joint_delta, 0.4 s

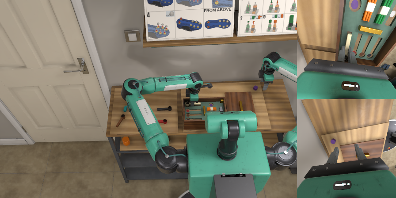R joints 102 51 -104 92 -83 85 -50, 634 -331 156, 0 0 -100, -100 2 0, 53. L joints 102 27 -110 103 96 -77 -18, 559 95 107, 0 6 -100, -100 2 0, 11. Torso joints 588. Base. Camera -534 214 1637, 59 8 -80, 1 -100 -9

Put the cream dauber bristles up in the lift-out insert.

L491497498499490507505489 B500500500
